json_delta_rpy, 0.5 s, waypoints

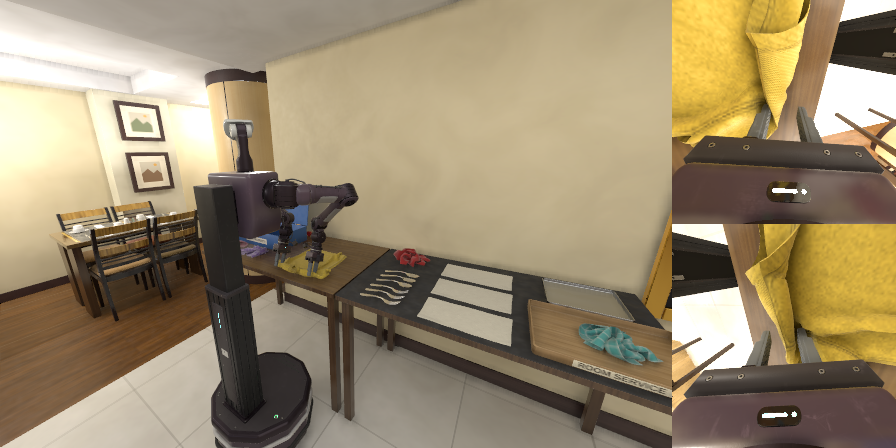R 311 -124 25, -37 0 -93, 93 1 -37, 37. L 309 128 25, -37 0 -93, -93 -1 37, 37. Base. Camera -664 -966 656, 80 55 -26, 56 -83 -3

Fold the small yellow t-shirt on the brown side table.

{"right": {"position": {"x": 20.8, "y": 3.1, "z": 65.3}, "rotation": {"roll": 0.2, "pitch": -8.0, "yaw": -0.1}, "grip": 0.56}, "left": {"position": {"x": 20.9, "y": -3.0, "z": 66.0}, "rotation": {"roll": 0.1, "pitch": -8.0, "yaw": 0.0}, "grip": 0.56}}
